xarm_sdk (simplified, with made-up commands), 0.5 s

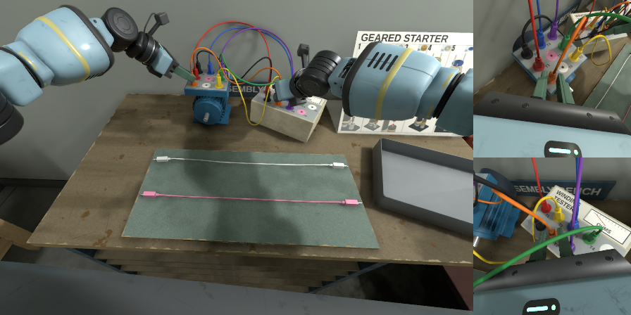R 735 -81 975, 65 26 -71, 39 -92 1, 21. L 741 205 1027, 41 -58 -71, -81 -58 0, 18. Base. Camera 170 7 1348, 63 6 -77, 9 -100 0
right.set_servo_cartesian([734.9, -81.1, 975.3, 179.0, -44.4, 23.4])
right.set_gripper_position(165)
left.set_servo_cartesian([740.6, 204.7, 1026.9, 179.8, -44.9, -54.4])
left.set_gripper_position(142)
base.move(0.0, 0.0, 0.0)

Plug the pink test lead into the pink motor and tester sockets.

right.set_servo_cartesian([686.1, -100.1, 1006.4, 177.6, -42.0, 26.1])
right.set_gripper_position(142)
left.set_servo_cartesian([719.7, 232.7, 1065.0, 180.4, -43.0, -55.5])
base.move(0.0, -0.2, 0.0)
